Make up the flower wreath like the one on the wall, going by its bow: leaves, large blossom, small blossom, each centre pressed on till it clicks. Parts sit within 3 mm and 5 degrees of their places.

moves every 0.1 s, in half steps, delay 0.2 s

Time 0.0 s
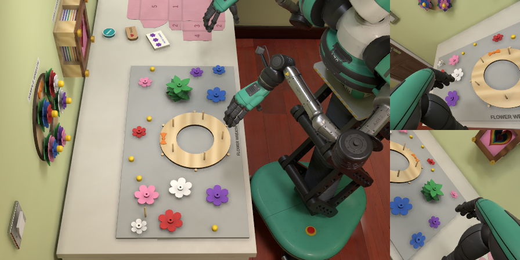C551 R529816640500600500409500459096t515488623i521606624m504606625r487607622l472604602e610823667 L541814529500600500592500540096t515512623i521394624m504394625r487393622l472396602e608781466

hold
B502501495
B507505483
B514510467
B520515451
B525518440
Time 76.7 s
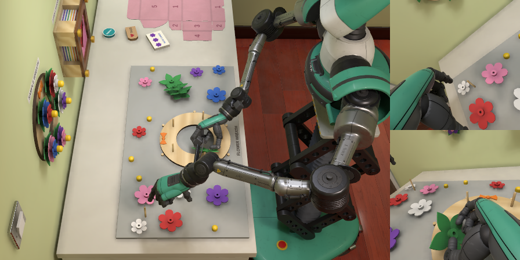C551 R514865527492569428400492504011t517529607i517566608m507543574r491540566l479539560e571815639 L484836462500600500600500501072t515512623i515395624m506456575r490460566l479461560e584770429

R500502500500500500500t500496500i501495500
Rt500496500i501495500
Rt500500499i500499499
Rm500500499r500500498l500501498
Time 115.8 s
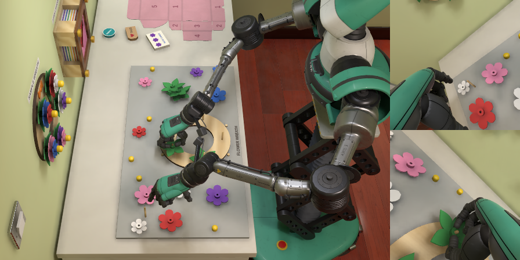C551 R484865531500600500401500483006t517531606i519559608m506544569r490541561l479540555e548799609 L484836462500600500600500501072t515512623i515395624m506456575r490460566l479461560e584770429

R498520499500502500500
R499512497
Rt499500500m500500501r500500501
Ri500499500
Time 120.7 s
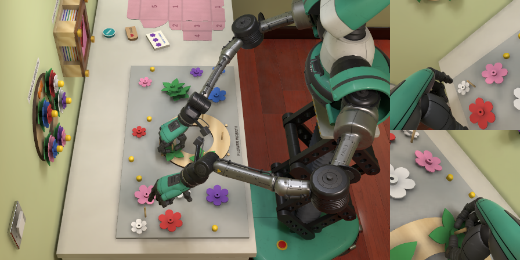C551 R484869530500600500407500462006t517531606i518559608m506544569r490541561l479540555e548799611 L484836462500600500600500501072t515512623i515395624m506456575r490460566l479461560e584771429

Rl500500501
Rm500500502
R500502500
Rl501500501
Rr500500501
Rm500500501
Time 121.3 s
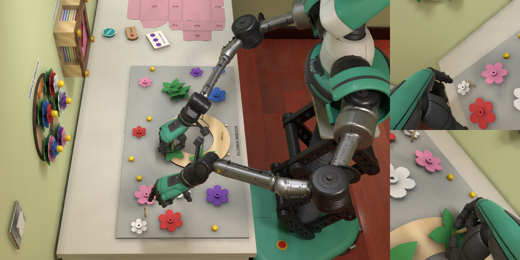C551 R484869530500600500407500462006t517530606i518559608m506543572r491540564l479540558e548799611 L484836462500600500600500501072t515512623i515395624m506456575r490460566l479461560e584771429

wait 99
R500504500i500499500
Ri500501500
R500500500t500499500
R500482500494500494500t500497500i500502500
R499460502488500489500t500496501i500503500
R498438503485500485500t499495501i499505500
R497422505484500484500i499507499m500500501r500500501l500500501
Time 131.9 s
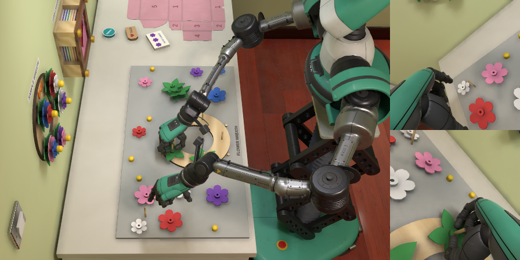C551 R484865530504600496407502462010t517528606i518561608m506543572r491540564l479540558e548798613 L483836462500600500600500501072t515512623i515395624m506456575r490460566l479461560e584771429

R497408505484498484500t500499500i499506500m500500502r500500502e491464529
R499402511485496485500e491462532
R497408530485496487500i500501500l500499501e498468545
R497420554483494486500
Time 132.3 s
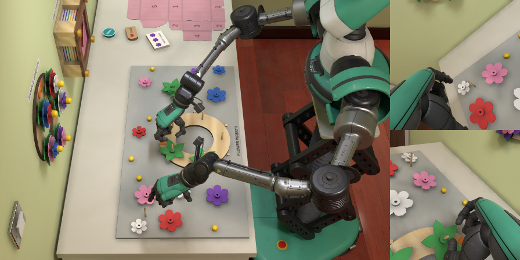C551 R483847531515598484408508461016t517525607i517568608m506543574r491540565l479540559e546791619 L484836462500600500600500501072t515512623i515395624m506456575r490460566l479461560e584770429

R495438579483492486500
R495460596485492487500
R495482603489494491500
R496494601494494499500
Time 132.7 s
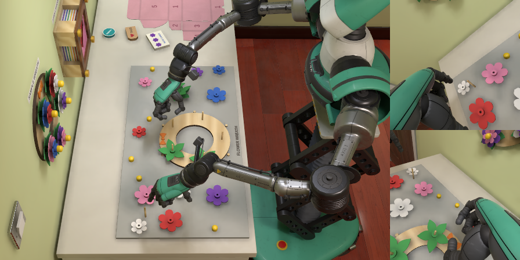C551 R483833546525593474411512456016t517525606i517568608m506543574r491540566l479539559e550788633 L484836462500600500600500501072t515512623i515395624m506456575r490460566l479461560e584770429

R496506601497492501500e533498560
R496514601499492502500e531498552
R496524601499494502500e534502546
R495530598499494502500e533508539
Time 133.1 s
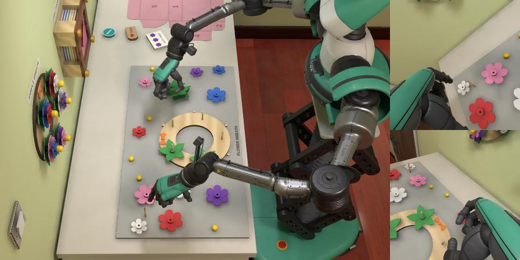C551 R483834568527592472413510451016t517525606i517568608m506543574r491540566l479539559e557788646 L484836462500600500600500501072t515512623i515395624m506456575r490460566l479461560e584770429

R495534596499494502500e530508533
R497542592497494501500e528510527
R496546589497494501500e525510521
R497554588499494502500
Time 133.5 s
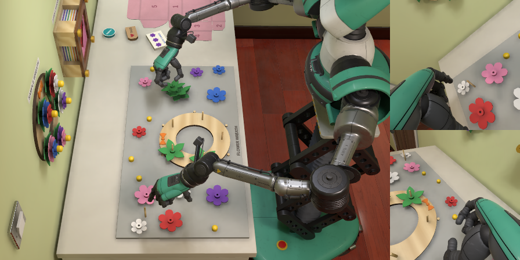C551 R482841588527592472415508447016t517525606i517568608m506543574r491540566l479539559e564790653 L484836462500600500600500501072t515512623i515395624m506456575r490460566l479461560e584770429

R498562581498492503500
R499568571
R497568554499494502500
R498564536499494502500
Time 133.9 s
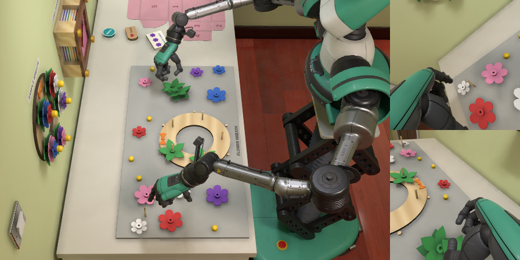C551 R482854606527592472418506443016t517525606i517568608m506543574r491540566l479539559e567794655 L484836462500600500600500501072t515512623i515395624m506456575r490460566l479461560e584770429

R498554520
R500540509
R501520503
hold
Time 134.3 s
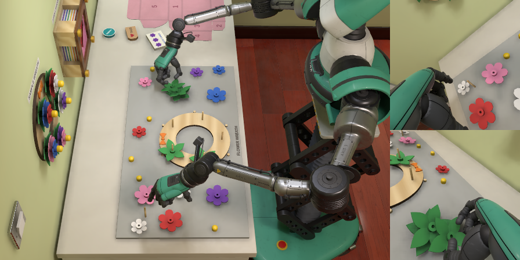C551 R482866611527592472419506441016t517525606i517568608m506543574r491540566l479539559e566799651 L484836462500600500600500501072t515512623i515395624m506456575r490460566l479461560e584770429

hold
R500498500500498500500
hold
hold
R501500498
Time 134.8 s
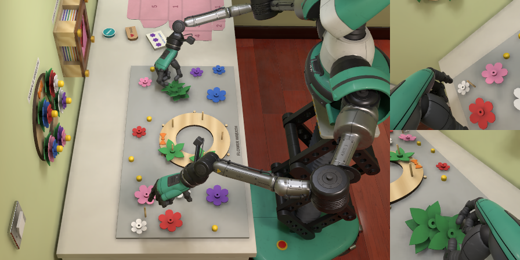C551 R482866611527592472420506440016t517525606i517568608m506543574r491540566l479539559e566799650 L484836462500600500600500501072t515512623i515395624m506456575r490460566l479461560e584770429

hold
hold
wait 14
R502512497505500507500t500502500i500498500
R505522496509502512500t500505500i500495500
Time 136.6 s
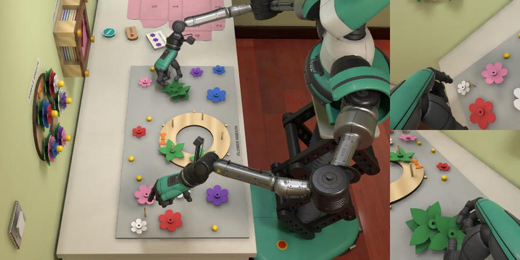C551 R482866611527592472420506440016t517525606i517568608m506543574r491540566l479539559e566799650 L484836462500600500600500501072t515512623i515395624m506456575r490460566l479461560e584770429

R505520496507502508500
R503510499i500495500
R501504498i500495500
Rt500501500i500495500
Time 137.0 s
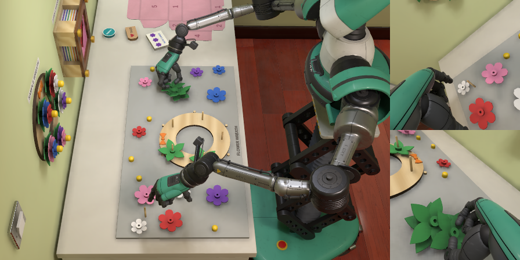C551 R482870610522595476419504441010t517530607i518564608m506543574r491540566l479539559e568800652 L484836462500600500600500501072t515512623i515395624m506456575r490460566l479461560e584770429

Rt500499500i500497500
Rt500499499i500499499m500500499r499500499
Ri500500499m500500498r499500498l500501498
Rt500502499i500498499
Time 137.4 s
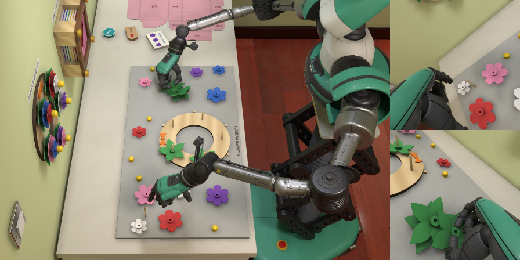C551 R482870610522595476419504441008t517530607i518561608m506543574r491540566l479539559e568800652 L484836462500600500600500501072t515512623i515395624m506456575r490460566l479461560e584770429

Rm500500498r500500498
hold
Rl501500499
Rm500500499
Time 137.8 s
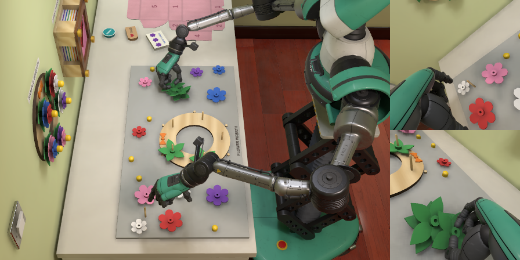C551 R482870610522595476419504441007t517531606i518560608m506543572r490540563l478540557e568800652 L484836462500600500600500501072t515512623i515395624m506456575r490460566l479461560e584770429

hold
R500498500501500503500
R501488498508500507500
R503476499514500512500
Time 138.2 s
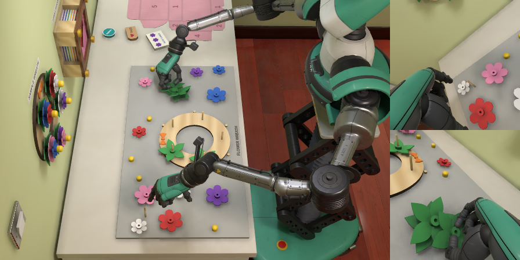C551 R482870610522595476419504441007t517531606i518560608m506543570r490540563l479540557e569800652 L484836462500600500600500501072t515512623i515395624m506456575r490460566l479461560e584770429

R503458499515500515500e515468534
R504444497515500515500
R504426497517500514500
R505418496517500514500
